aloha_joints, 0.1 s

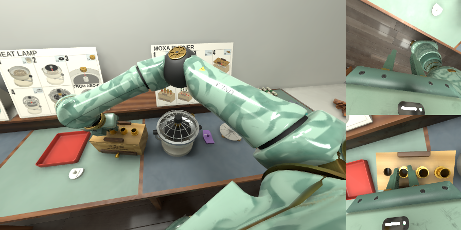R joints 110 -2 -111 79 106 -93 136, 568 17 113, 40 -18 -90, -41 -91 0, 22. L joints 1 118 19 122 147 -100 56, 384 365 260, 0 2 -100, -20 -98 -2, 38. Torso joints 268. Base. Head -32 45. Camera 165 -42 505, 61 -37 -70, -52 -85 0
[0.012, 2.055, 0.336, 2.123, 2.572, -1.739, 0.977, 0.34, 1.921, -0.027, -1.942, 1.386, 1.843, -1.624, 2.375, 0.20, 0.268, 0.000, 0.000, 0.000, -0.551, 0.780]

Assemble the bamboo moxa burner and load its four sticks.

[0.012, 2.055, 0.336, 2.124, 2.571, -1.739, 0.977, 0.34, 1.919, -0.022, -1.939, 1.385, 1.847, -1.622, 2.368, 0.32, 0.268, 0.000, 0.000, 0.000, -0.549, 0.780]
